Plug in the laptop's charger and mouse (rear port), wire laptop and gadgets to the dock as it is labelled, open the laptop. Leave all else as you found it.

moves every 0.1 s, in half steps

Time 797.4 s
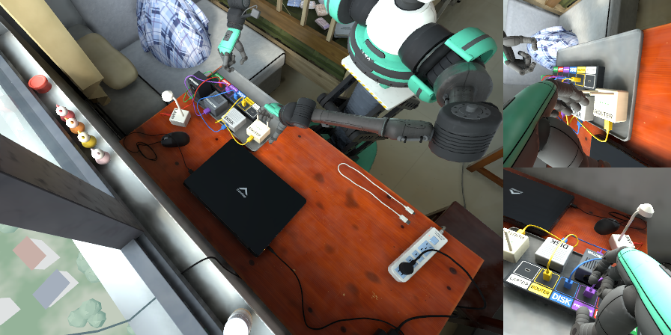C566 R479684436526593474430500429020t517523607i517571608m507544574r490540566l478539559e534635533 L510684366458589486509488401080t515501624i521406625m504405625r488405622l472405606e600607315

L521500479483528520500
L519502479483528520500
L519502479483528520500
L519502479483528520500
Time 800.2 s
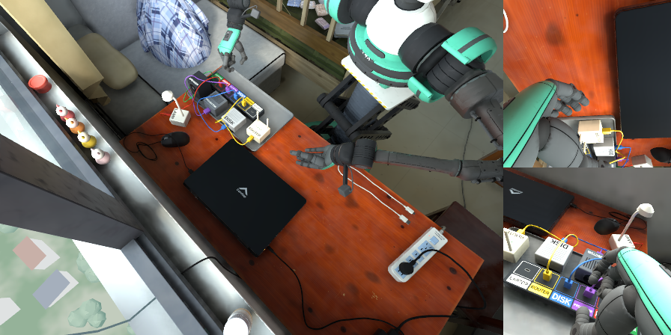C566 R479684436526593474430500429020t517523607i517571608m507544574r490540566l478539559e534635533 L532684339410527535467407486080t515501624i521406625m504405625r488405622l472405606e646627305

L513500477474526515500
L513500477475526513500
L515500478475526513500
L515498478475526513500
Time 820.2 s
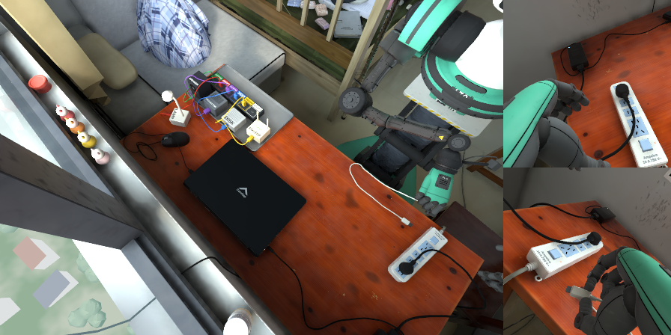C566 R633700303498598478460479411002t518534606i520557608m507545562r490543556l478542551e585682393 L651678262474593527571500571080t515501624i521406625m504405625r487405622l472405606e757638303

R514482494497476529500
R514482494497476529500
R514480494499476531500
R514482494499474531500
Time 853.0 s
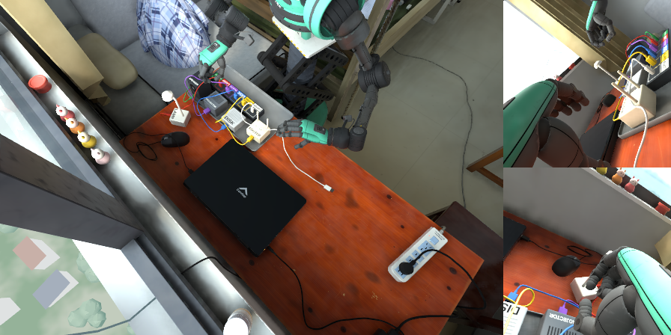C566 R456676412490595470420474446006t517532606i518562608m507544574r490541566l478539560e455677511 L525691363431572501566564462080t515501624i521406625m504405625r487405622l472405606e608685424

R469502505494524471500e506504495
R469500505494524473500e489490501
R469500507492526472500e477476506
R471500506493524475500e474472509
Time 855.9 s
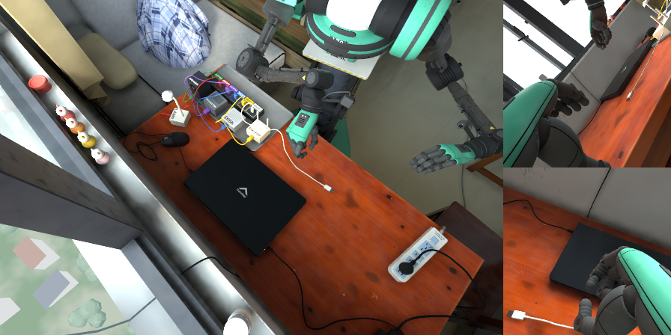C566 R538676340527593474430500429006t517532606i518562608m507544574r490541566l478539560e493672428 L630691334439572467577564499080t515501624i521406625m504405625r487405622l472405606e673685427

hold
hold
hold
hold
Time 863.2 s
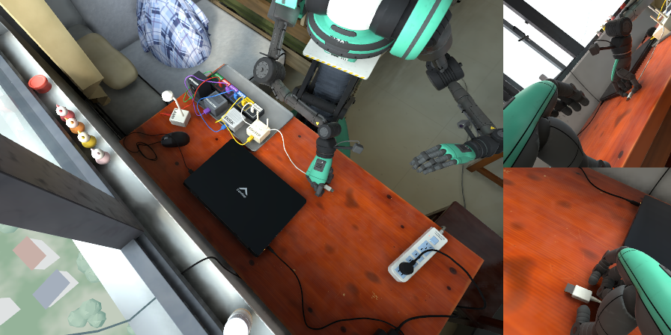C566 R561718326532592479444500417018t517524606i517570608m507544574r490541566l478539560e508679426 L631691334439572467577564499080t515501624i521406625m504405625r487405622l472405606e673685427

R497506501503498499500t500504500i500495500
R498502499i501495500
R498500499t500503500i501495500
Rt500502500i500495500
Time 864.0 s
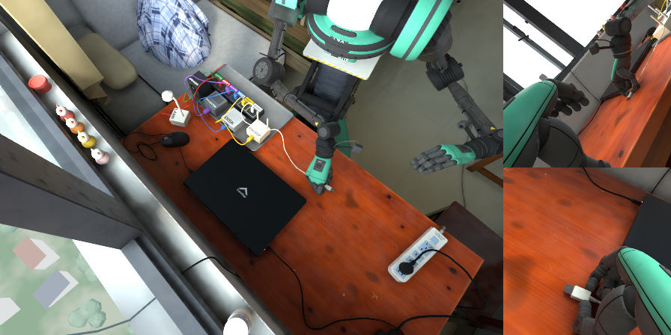C566 R561718326533592480445502416005t517531607i518558608m507544574r490541566l478539560e508679426 L631691334439572467577564499080t515501624i521406625m504405625r487405622l472405606e673685427

Rt501510495i502491494m500500497r500500498l501501498
Rt502520488i504482487r500500497
Rt504528481i507475479m500500497l501501497
Rt503525483i506476481m500500497r500500497
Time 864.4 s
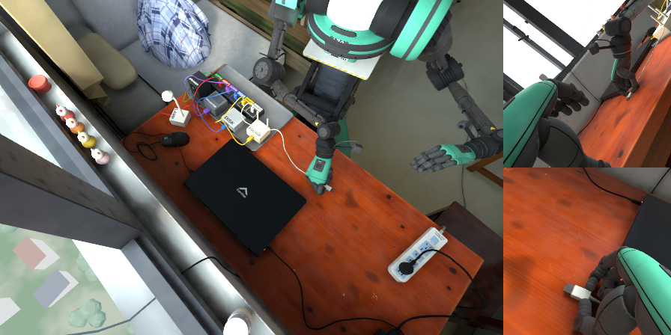C566 R561718326533592480445502416004t518532607i518558608m507544572r490541563l479540557e508679426 L631691334439572467577564499080t515501624i521406625m504405625r487405622l472405606e673685427

Rt503521487i505479485m500500497r500500497l501500498
Rt501516490i504483488m500500497l500500498
Rt500512492i503486491m500500497r500500497l500500498
Rm500500497l500500498
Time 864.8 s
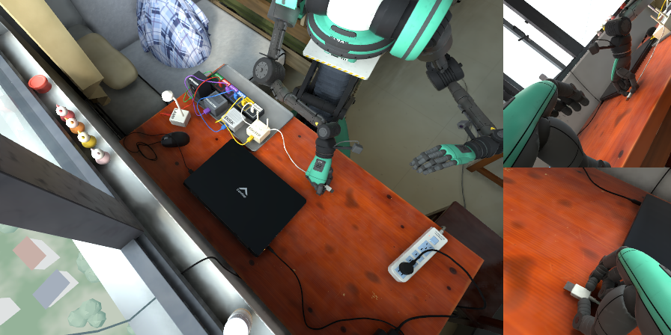C566 R561718326533592480445502416004t519533607i518559608m507544568r490540560l479540555e508679426 L631691334439572467577564499080t515501624i521406625m504405625r487405622l472405606e673685427

hold
Rm500500497r500501497l500501498
hold
hold
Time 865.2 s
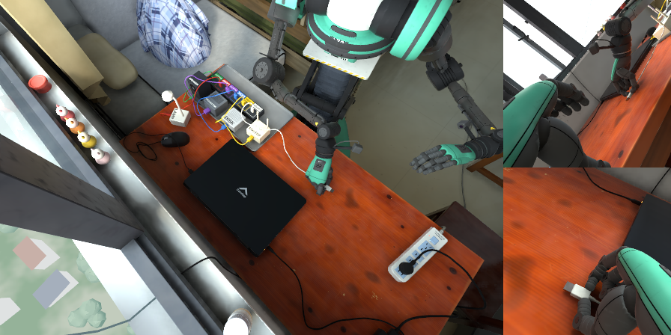C566 R561718326533592480445502416004t519533607i519559608m507544565r490541558l478540553e508679426 L631691334439572467577564499080t515501624i521406625m504405625r487405622l472405606e673685427

Rm500501498r500501499l500501499 Le518484503
Le534466506
Rt500514492i503485490r500501499l500501499 Le537458507
Rt500517489i504482487r499501499 L503498499e530464505
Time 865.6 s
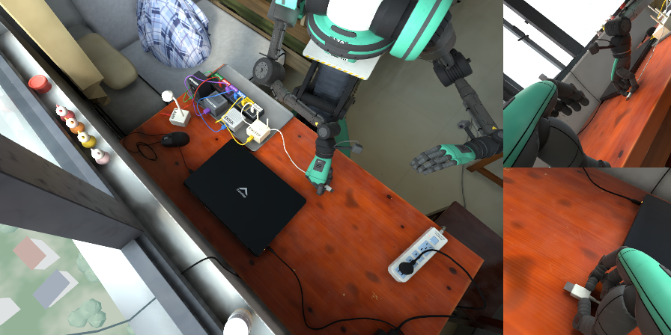C566 R561718326533592480445502416004t519533607i519559608m507545562r490542556l478542551e508679426 L630691334439572467577564499080t515501624i521406625m504405625r487405622l472405606e679680428

Rt500513492i503485490 Le516482503
Rt499512493i503486491 L500500500
Rt500514491i504484489
Rt500518489i504481487
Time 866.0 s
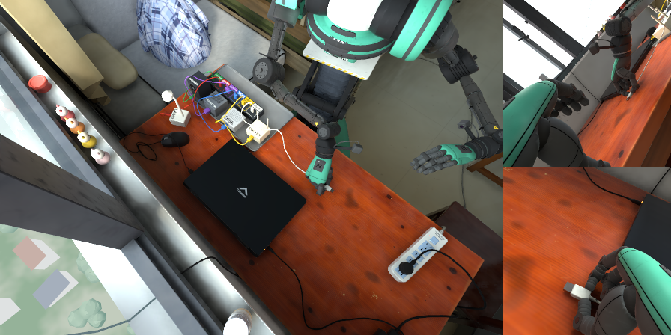C566 R561718326533592480445502416004t519533607i518559608m507545562r489543556l478542551e508679426 L631691334439572467576564499080t515501624i521406625m504405625r487405622l472405606e681677429

Rt500516490i504483488
Ri504482487r500501500
R500496500t500514491i504484489 Lt500496500i500503500m500503500r500502500l500511503
R500474500t499512493i503486491 Lt500494500i500506500m500505500r500504500l500513503
R497444501e488482490 Lt500494500m500505500r500504500l500511502
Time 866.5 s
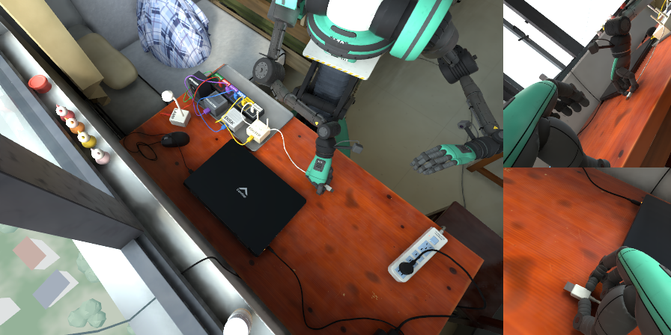C566 R561718326533593481445502416004t519533607i518559608m507545562r490543556l478542551e508679425 L631691334439572467576564499077t515499624i521407625m504407625r488406622l472411608e681677429

R485418508e476476490 Lt500494500i500506500m500505500r500504500l500506500
R466406515e466474496 Lt500495500i500506500m500505500r500504500l500505500
R450406520502502501500t501513492i503484489e458476501 Lt500495500i500505500m500505500r500504500l500505500
R440406523501502503500t502516490i504482487e455474505 Lt500495500i500505500m500505500r500505500l500506500
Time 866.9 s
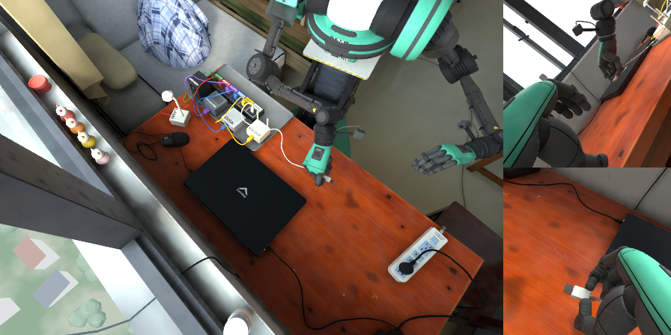C566 R556701328532592480445501417004t517533607i519559608m507545562r490543556l478542551e501674425 L631691334439572467576565499063t515492624i521415625m504414625r488411622l472421609e681677429

R439410527503502503500t502519487i504479484e455474505 Lt500495500i500505500m500505500r500505500l500505500
R437410527t502522485i505477482e456470505 Lt500495500i500505500m500505500r500505500l500505500
R433414527t502525483i506475479 Lt500496500i500505500m500505500r500505500l500505500
R427418527503502503500t503527480i507473476 Lt500496500i500505500m500505500r500505500l500505500
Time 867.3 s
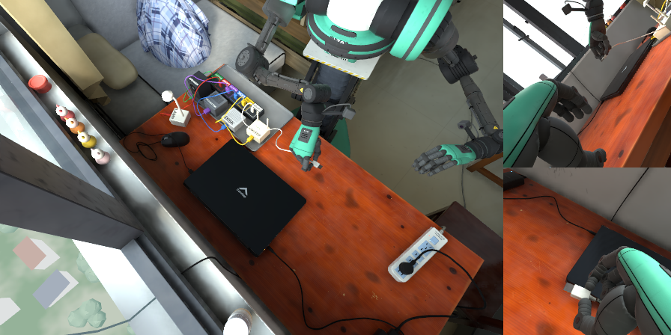C566 R541680333531593481444501417004t518533607i519559608m507545562r490543556l478542551e491668426 L631691334439572467576565499049t515486624i521422625m504420625r488418622l472428609e681677429

R419430531 Lt500496500i500505500m500505500r500505500l501505500
R411442531503502503500 Lt500496500i500505500m500505500r500505500l501505500
R403456530503502503500i507473476 Lt500496500i500505500m500505500r500505500l500505500
R400466532t502525481i507474477e450482541 Lt500496500i500505500m500505500r500505500l500505500
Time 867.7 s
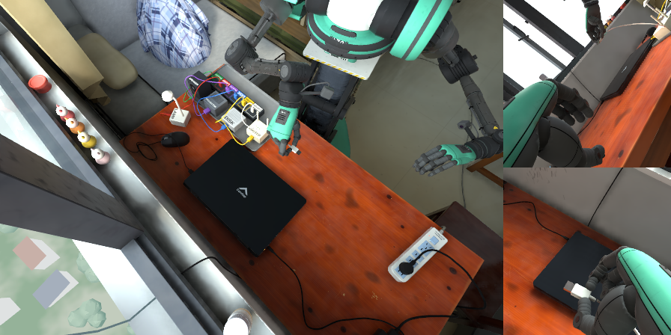C566 R522667340528594482442502418004t519533607i518559608m507545562r490543556l478542551e482664431 L631691334439572467576565499038t515481624i521428625m504427625r488424622l473435609e681677429

R398472533501502503500t501522484i506476481m500501499r500501499l500500499e450484547 Lt500496500i500505500m500505500r500505500l500505500
R396474532501502504500t500518488i505479485m500501498r500501498l500501498e456484547 L497498501t500496500i500505500m500505500r500506500l500505500
R396478532503502505500t499514491i504483488e460486546 L484498503501498509500t500496500i501505500m500505500r500506500l500505500
R396480531503502503500t499511493i503485490e465486546 L469498507505496518500t500496500i501505500m500505500r500506500l500505500
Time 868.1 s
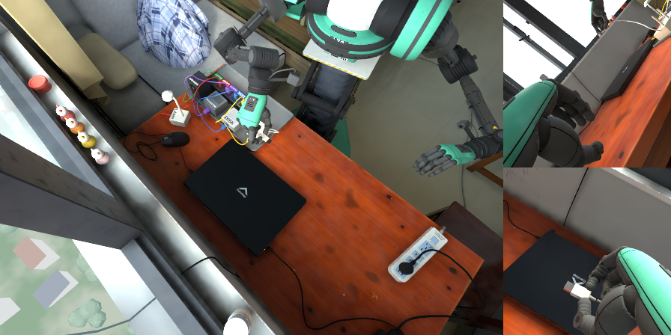C566 R500662346525595482441501419004t519533607i518559608m507546561r490544554l477543549e472661441 L629691334437571467575566500028t515476624i521434625m504433625r488431622l472441609e680678429

R394490530503502503500m500499501r500500501l501499501e469488547 L453498510506494527500t500495500i500505500m500505500r500506500l500505500
R393498527503502503500e471490547 L442496511509492532500t500495500i500505500m500505500r500506500l500505500
R394508526503502505500 L436498511510490535500t500495500i500505500m500505500r500506500
R392514523501504504500m500500501 L435496513510492536500t500495500i500505500m500505500r500506500
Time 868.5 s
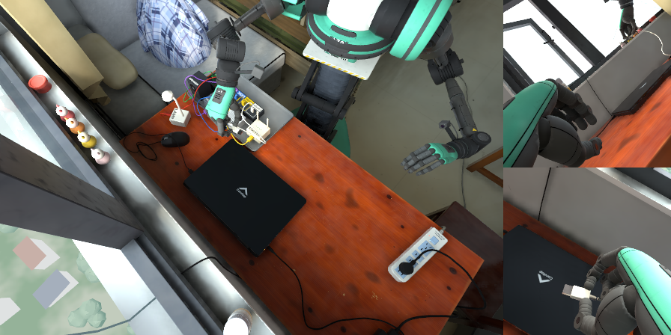C566 R477662351523596484440501420004t518533606i520559609m507545562r490544555l478542550e466659451 L617690336425558467559581508016t515471624i521441625m504439626r488439622l472447609e673685433

R392518523501504504500t500513493i501484489 L435496513510492536500t500495500i500505500m500505500r500506500
R394522524r500499500 L435498513510492536500t499495500i500505500m500506500r500506500
R394522524501502503500t501516490i502481486 L435498515510492535500t499495500i500505500m500506500r500506500
R395526522503502503500t502519488i503479483 L433496515510492535500t500495500i500505500m500505500
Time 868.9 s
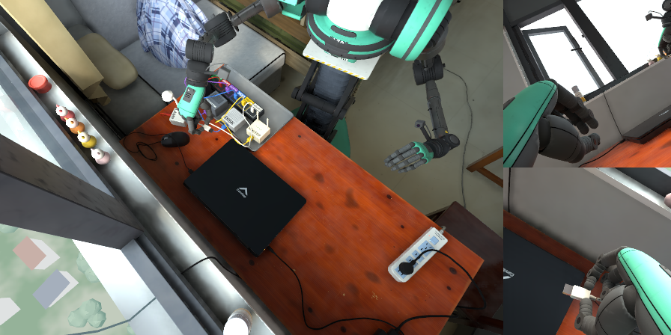C566 R458665355521597484439501421004t517533606i520559609m507545562r490543555l478542550e463658459 L605688339415541466538591516005t515466624i521446626m504445626r488445622l472447609e662692439

R400536519503504505500t503521486i504477481 L428496515512492535500t500495500r500503499e452520525
R410554514t504524483i505474478 L422496515515494534500t500495500e471510518
R432576504t505527480i507473475 L413498517520498529500t500495500e494500506
R453594496 L407498517526502525500t501486495i499508497m500504498e494502500
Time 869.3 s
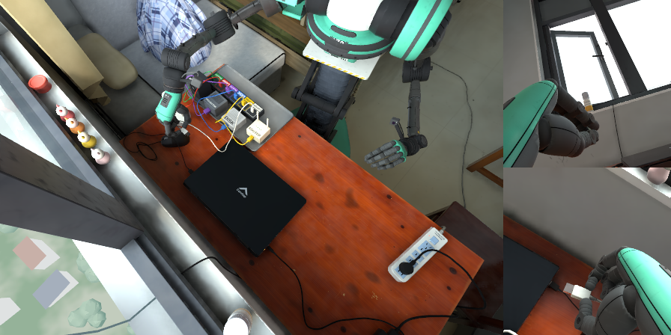C566 R436677358519597486437501422004t517533607i519559608m507545562r490543555l478542550e462659462 L587687342409521465511595529000t515460625i521449626m504449626r488449621l472447609e656694442

R472606489 L400498517529506520500t503475488i498514493m500507496e477512499
R481610488 L398498518532508518500t502482492i499511495m500505497
R488610490 L396496518533508516500t503485494i500510496
R494606494 L396494518533508515500t502495498i501506498m500501500
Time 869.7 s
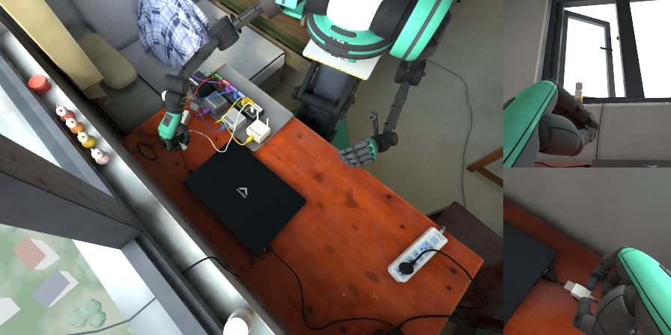C566 R431700356519597486437501422004t519534607i518559608m507545562r490543555l478542550e465666461 L565686346405514474500587549000t514456623i522449626m504451625r488449621l472447609e650697441

R496588499 L395496520531510508500t501501499i500502499m500500501
R500564500499500502500 L395496520527512500500
R500532500t501525481i507474477 L394494517521512488500m500500499
Rt500522485i506476481m500500499r500501499 L392494517518514476500
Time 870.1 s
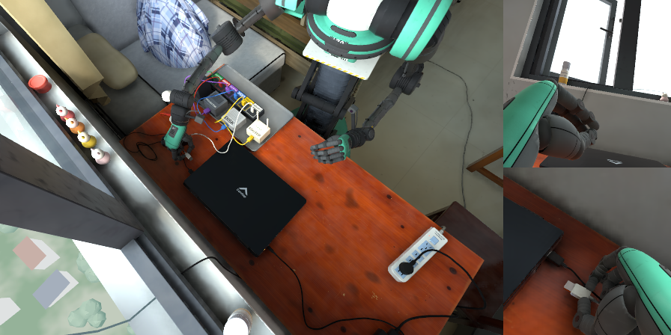C566 R430714356518597486437500422004t519534607i518559608m507545562r490543555l478542550e468670461 L542685350403518485503575566000t514459623i522449625m504450625r488449621l472447609e647700432

Rt500518488i505479484m500501498r500501498l500501499 L392492517514514469500m501500500
Rt499513491i504483488 L395492515512514468500m501501500
Rt498511493i503485490 L395494515510512468500
R500500500m500499501r500500501l500500501 L395498513509510465500t500498500e456436317
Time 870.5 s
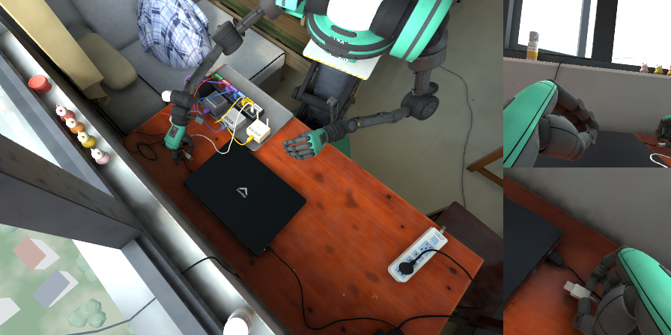C566 R430714356518597485437500422005t519533607i519559608m507546560r490544554l478543549e468670461 L519685354408539498526565572000t514459623i522449625m504450625r488449621l472447609e649696397

L402498513504506461500e431438351
L412498513496500459500e414450394
L419500517489496461500e404466430
L426498515486494464500e401472455
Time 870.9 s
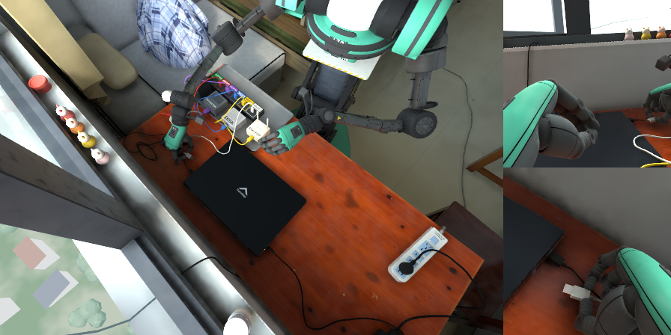C566 R430714356518597486437500422004t517533606i520559609m507545561r490544555l477543550e468670461 L501687357422563498543556571000t514459623i522449625m504450625r488449621l472447609e632686373

L430498516485492466500e400476473
L430500516483492466500
L430502516483492466500t501497500
L432500517483492466500
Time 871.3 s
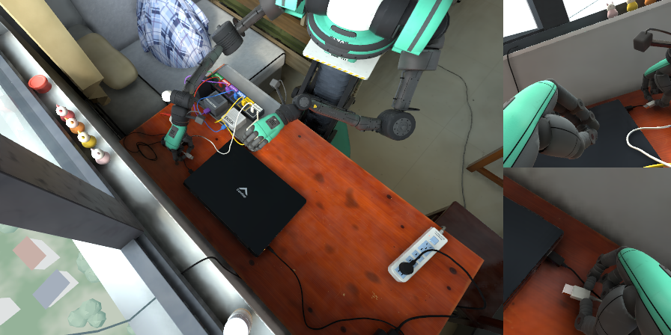C566 R430714356518597485437500422004t517533606i520559609m507545561r490544555l477543550e468670461 L486688360441579486553552568000t514459623i522449625m504450625r488449621l472447609e610681369

L431502518485492466500i499503499
Rt502511494m500500501l501499501 L431504518485492466500
L432514517485492468500t501497499e399452523
L438524516486492471500e411442518
